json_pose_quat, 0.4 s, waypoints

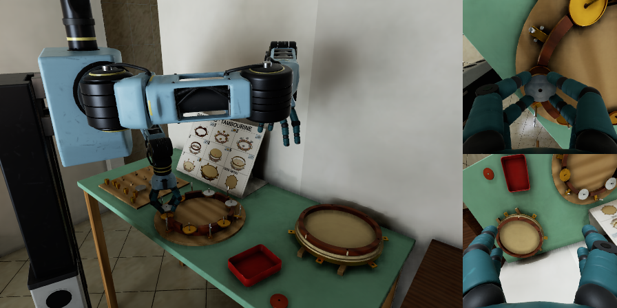R 522 -126 364, 0 0 -100, 0 100 0, 112, tips 19 -66 131, 19 66 131, -19 66 131, -19 -66 131. L 236 115 66, 0 -1 -100, 98 -18 0, 20, tips 19 17 129, 19 -19 130, -19 -16 130, -19 21 130. Base. Camera 8 -817 651, 43 82 -38, 89 -46 0
{"right": {"position": [0.522, -0.126, 0.364], "rotation": [0.001, 0.000, -1.000, 0.001], "gripper": 0.112, "thumb": [0.019, -0.066, 0.131], "index": [0.019, 0.066, 0.131], "middle": [-0.019, 0.066, 0.131], "ring": [-0.019, -0.066, 0.131]}, "left": {"position": [0.236, 0.115, 0.066], "rotation": [0.002, 0.767, 0.642, -0.003], "gripper": 0.020, "thumb": [0.019, 0.017, 0.129], "index": [0.019, -0.019, 0.130], "middle": [-0.019, -0.016, 0.130], "ring": [-0.019, 0.021, 0.130]}, "base": [0.000, 0.000, 0.000]}

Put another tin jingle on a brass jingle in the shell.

{"right": {"position": [0.522, -0.125, 0.364]}, "left": {"position": [0.235, 0.115, 0.056], "rotation": [0.000, 0.764, 0.645, 0.002], "gripper": 0.005, "thumb": [0.019, 0.013, 0.128], "index": [0.020, -0.005, 0.125], "middle": [-0.018, -0.010, 0.128], "ring": [-0.018, 0.005, 0.125]}}
